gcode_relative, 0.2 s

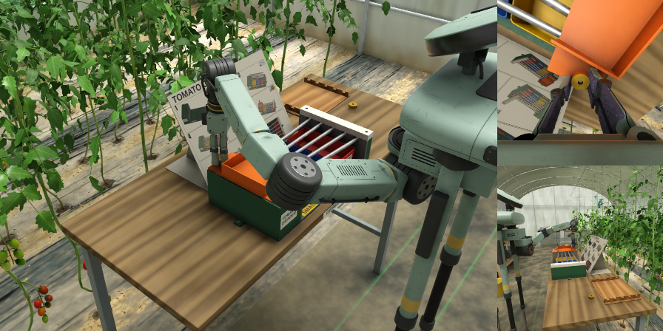R 676 190 147, 0 0 -100, -48 88 0, 28. Base. Camera -114 1033 957, 51 -62 -59, -77 -64 0

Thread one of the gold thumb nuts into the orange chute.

G91 G1 X0.0 Y0.0 Z0.0 A0.0 B0.0 C-23.2 S22.0
